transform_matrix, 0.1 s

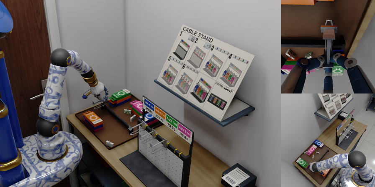R 501 200 108, 40 0 -92, 45 87 20, 2, tips 0 -7 146, 7 2 146, -11 7 147. Base. Camera -404 -1342 1290, 51 67 -54, 79 -61 0
matrix: -0.797 0.453 0.400 0.501 0.493 0.870 -0.002 0.200 -0.348 0.195 -0.917 0.108; gripper: 0.002; thumb: 0.000 -0.007 0.146; index: 0.007 0.002 0.146; middle: -0.011 0.007 0.147
base: 0.000 0.000 0.000

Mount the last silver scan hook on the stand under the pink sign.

matrix: -0.827 0.459 0.324 0.506 0.493 0.869 0.028 0.165 -0.269 0.183 -0.946 0.138; gripper: 0.000; thumb: 0.000 -0.003 0.144; index: 0.000 0.002 0.143; middle: -0.002 0.001 0.141
